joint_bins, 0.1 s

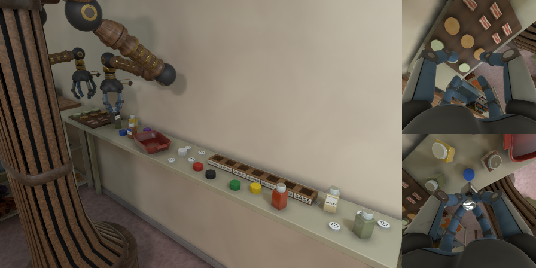R joints 11 54 -96 113 54 -98 -94, 397 146 1039, 0 1 -100, -97 -25 0, 27, tips 0 -23 179, 23 0 178, 0 24 179, -23 0 179. L joints -75 -55 81 116 55 -97 101, 441 559 1035, 1 0 -100, 0 -100 0, 75, tips 0 47 179, 47 0 179, 0 -47 179, -47 0 179. Torso joints 574. Base. Camera -476 -1263 1531, 71 59 -39, 64 -77 1

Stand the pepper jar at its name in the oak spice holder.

140 135 121 138 133 130 140 16 128 128 128 128 128 128 128 128 128 128 128 128 128 128 128 128 128 128 128 98 128 128 128 128 128 128 128 128 128 128 128 128 128 128 128 128
